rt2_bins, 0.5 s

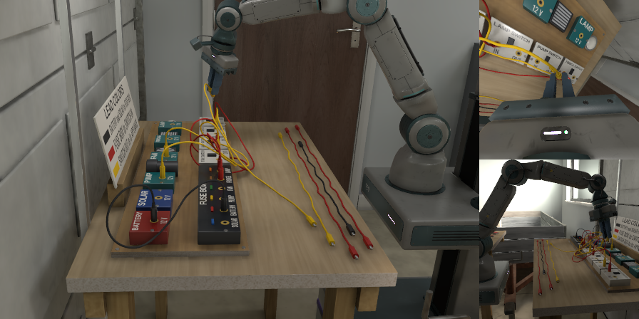R 639 -162 949, 18 -26 -95, 55 -78 31, 11. Base. Camera 672 1223 1266, -8 -93 -36, -100 7 3

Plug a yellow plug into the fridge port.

0 177 160 129 174 91 82 255 128 128 128
